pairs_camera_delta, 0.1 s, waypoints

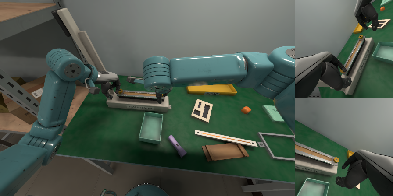R 65 -1 482, 0 66 75, 52 -64 56, 17, tips 15 25 124, 16 70 125, 6 43 74. L -150 -19 497, -1 67 75, -52 63 -57, 11, tips 16 -28 123, 16 -65 124, 6 -43 73. Base. Camera 513, 0 -66 -75

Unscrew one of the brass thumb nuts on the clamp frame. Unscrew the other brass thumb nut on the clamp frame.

R: position x=+7 y=-33 z=+45 rotation rx=-0.1 ry=+1.8 rz=+2.3 grip=+4 thumb thumb_x=+0 thumb_y=-4 thumb_z=+1 index index_x=+0 index_y=+2 index_z=+1 middle middle_x=+0 middle_y=-1 middle_z=+0 | L: position x=+7 y=-33 z=+45 rotation rx=+0.4 ry=+2.1 rz=+2.0 grip=+10 thumb thumb_x=+0 thumb_y=+7 thumb_z=+1 index index_x=+0 index_y=-7 index_z=+1 middle middle_x=+0 middle_y=+0 middle_z=+1 | base forward=+0 left=+0 turn_left=+0.0
